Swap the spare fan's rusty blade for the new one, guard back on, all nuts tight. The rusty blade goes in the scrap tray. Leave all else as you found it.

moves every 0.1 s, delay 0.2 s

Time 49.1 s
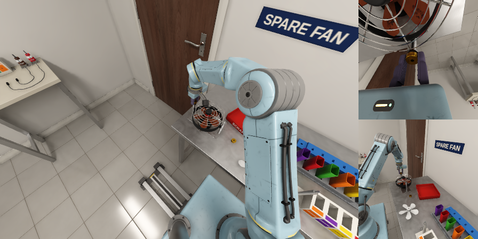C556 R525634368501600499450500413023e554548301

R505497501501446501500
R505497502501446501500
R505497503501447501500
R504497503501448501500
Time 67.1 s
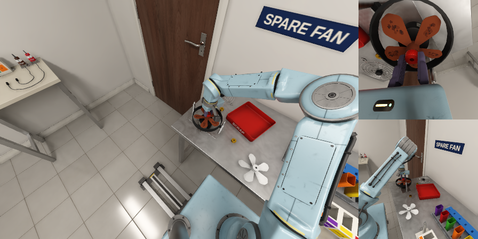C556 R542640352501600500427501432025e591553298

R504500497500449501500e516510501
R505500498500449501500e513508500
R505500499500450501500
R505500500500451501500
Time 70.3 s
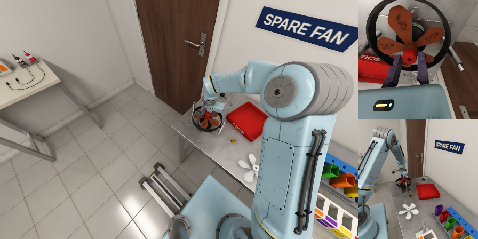C556 R541640357500600500420500560034e558540294

R507500504500559500500
R509500501499559500500
R508500500499557500500
R507500499500548500500
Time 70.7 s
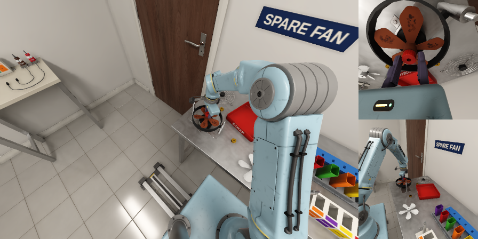C556 R545640358500600500508500600034e552540293

R505500499500535500466
R501500497500519500500
R499501496500504500500
R498500500501479500500
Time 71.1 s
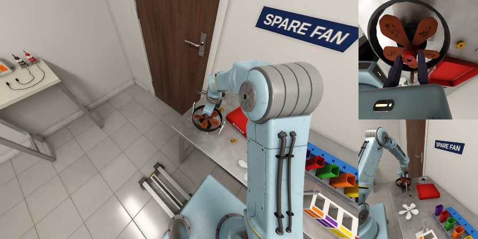C556 R546640357500600499550500587027e547540292

R496500502501454500500
R495500501501443500500
R495500500501440500500
R495500499501440500500
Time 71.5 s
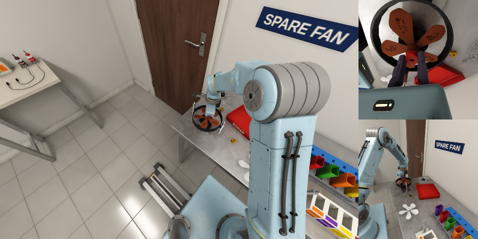C556 R544640357500600499498501600025e551540293

R496500498501440500500
R496500497501440500500
R497500497501440500500
R498500496501438501500
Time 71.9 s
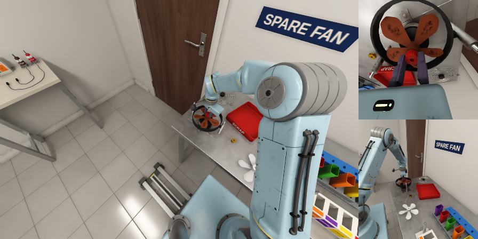C556 R542640356500600499422501563025e558540293

R500500496501439501500e524502500
R501500496501440501500e524502500
R502500496501439501500e523503500
R503500497501441501500
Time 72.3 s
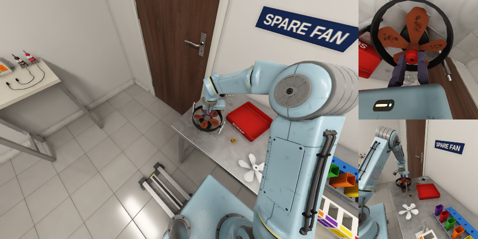C556 R542640353501600499403501478025e566540293

R503500498501442502500
R504500499501444502500
R504500499500444501500
R504500500500444501500
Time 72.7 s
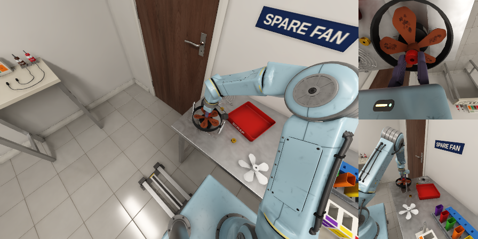C556 R543640351501600500452500412025e575541293

R504500501500444501500
R504500502500445501500
R504500503500446501500e524513505
R503500503500447501500
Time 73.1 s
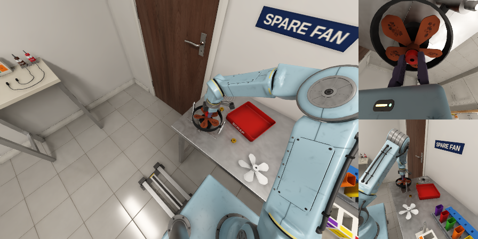C556 R546640351501600500531500405025e582544294

R502500504500449501500
R502500504500450501500
R501500503500464501500
R500500501500484501500
